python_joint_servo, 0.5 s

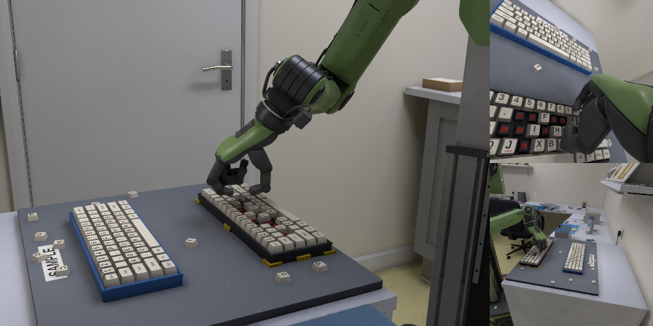R joints -19 35 130 -99 65, 319 -351 56, -14 -3 -99, 61 -79 -7, 13, tips 17 27 107, 17 67 108, 6 43 74, -10 40 66. Torso joints 790. Base. Camera 994 187 364, -75 -60 -28, -62 78 1
arm.servo_j([-0.340, 0.618, 2.276, -1.732, 1.139])
arm.gripper.move(0.013)
arm.move_thumb(0.017, 0.027, 0.107)
arm.move_index(0.017, 0.067, 0.108)
arm.move_middle(0.006, 0.043, 0.074)
arm.move_ring(-0.010, 0.040, 0.066)
torso.move(0.790)
base.move(0.000, 0.000, 0.000)

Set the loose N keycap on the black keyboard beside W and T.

arm.servo_j([-0.041, 0.633, 1.940, -1.633, 0.948])
arm.gripper.move(0.014)
